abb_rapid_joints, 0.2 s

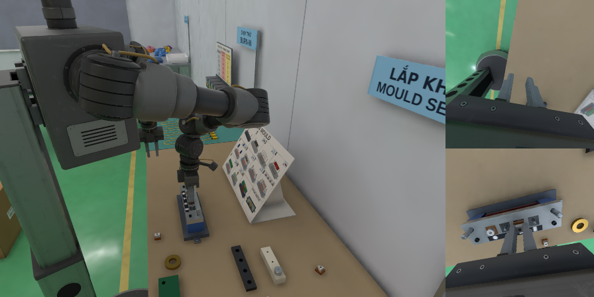R joints 74 1 -119 107 -67 -21 37, 325 -51 102, -5 -2 -100, -37 -93 3, 13. L joints 81 39 -125 130 -61 -31 64, 319 274 144, 0 0 -100, 94 -35 0, 26. Torso joints 913. Base. Camera -54 -774 728, 52 72 -46, 81 -59 0
T_ROB_R: MoveAbsJ [73.7,1.3,-118.6,107.4,-67.2,-21.2,37.0], vmax, fine, tool0;
T_ROB_R: g_MoveTo 13.3;
T_ROB_L: MoveAbsJ [81.2,39.3,-125.5,130.2,-60.9,-30.8,64.4], vmax, fine, tool0;
T_ROB_L: g_MoveTo 26.2;
Set_torso [912.8];
Set_base [0.0,0.0,0.0];

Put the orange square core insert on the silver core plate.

T_ROB_R: MoveAbsJ [73.2,1.4,-118.6,106.4,-66.8,-20.6,36.0], vmax, fine, tool0;
T_ROB_R: g_MoveTo 0.0;
T_ROB_L: MoveAbsJ [81.2,39.2,-125.5,130.2,-60.9,-30.8,64.5], vmax, fine, tool0;
